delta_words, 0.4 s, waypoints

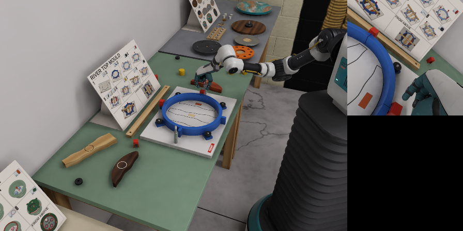R 143 875 1359, 1 100 -1, -92 1 39, 18, tips 15 24 124, 15 70 125, 7 43 73, -10 41 63, -22 39 58. Base. Camera 970, 0 61 79, 100 1 0

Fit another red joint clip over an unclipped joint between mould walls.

R left 2 up 30 away 8 open 1t500500500i500499500m500501501r500500503l500500500 B500500500
